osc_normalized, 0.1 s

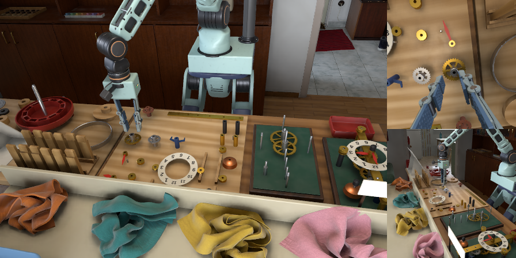R 501 -212 86, -1 1 -100, 10 -100 -1, 32. Base. Camera 1243 196 681, -77 -20 -61, -21 98 -6

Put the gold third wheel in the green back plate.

[0.000, 0.000, 0.000, 0.000, 0.000, 0.000, 0.53, 0.000, 0.000, 0.000]
